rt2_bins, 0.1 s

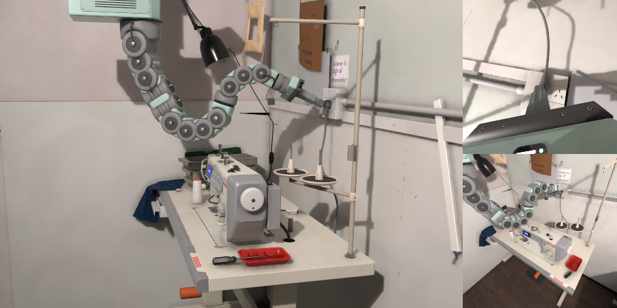R 753 -227 1219, 88 -20 -43, 1 91 -40, 0. Base. Camera -6 -1869 1310, 24 96 -16, 97 -24 1

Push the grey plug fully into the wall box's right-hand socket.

0 130 128 128 128 128 128 255 128 128 128
